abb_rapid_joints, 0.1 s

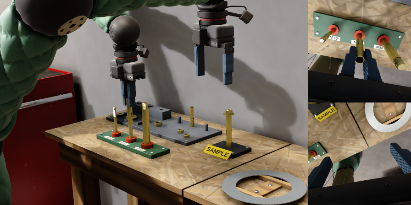R joints -13 127 27 111 127 -86 33, 620 -418 249, 0 0 -100, 0 -100 0, 110. L joints 129 20 -107 119 122 -72 103, 535 -88 125, 0 0 -100, 25 -97 0, 15. Torso joints 510. Camera -20 -1440 506, 41 87 -26, 90 -44 -5
T_ROB_R: MoveAbsJ [-12.6,127.2,27.2,111.3,127.3,-86.1,33.2], vmax, fine, tool0;
T_ROB_R: g_MoveTo 110.0;
T_ROB_L: MoveAbsJ [129.4,20.2,-106.9,119.1,121.9,-72.1,102.6], vmax, fine, tool0;
T_ROB_L: g_MoveTo 14.8;
Set_torso [510.2];

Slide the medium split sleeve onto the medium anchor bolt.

T_ROB_R: MoveAbsJ [-12.5,127.1,27.2,111.4,127.3,-86.1,33.3], vmax, fine, tool0;
T_ROB_L: MoveAbsJ [128.2,19.7,-108.4,120.3,119.7,-70.0,103.8], vmax, fine, tool0;
T_ROB_L: g_MoveTo 0.0;
Set_torso [511.1];
